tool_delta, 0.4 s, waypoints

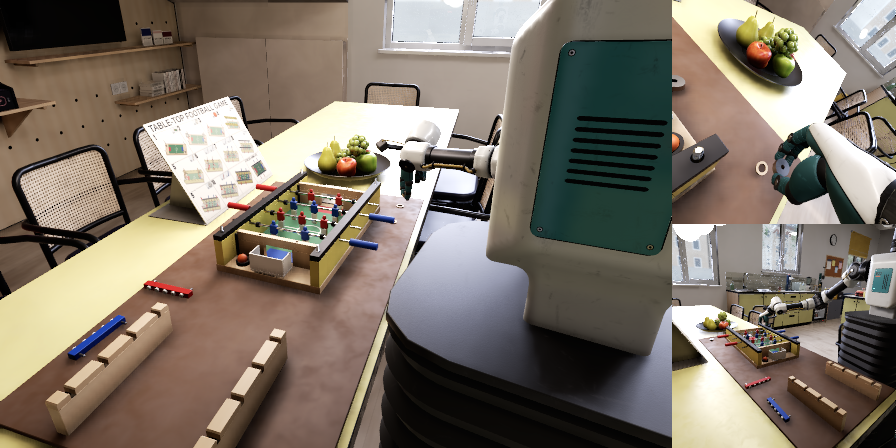R 209 486 1176, 0 100 0, 4 0 100, 16, tips 16 32 124, 24 63 125, 6 63 125, -10 41 56, -22 41 51. Base. Camera 1286, 0 45 90, 100 0 0

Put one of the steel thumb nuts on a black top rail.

R517491460499501463485t503526490i498487495m499488495r499502499l500500500 B500500500
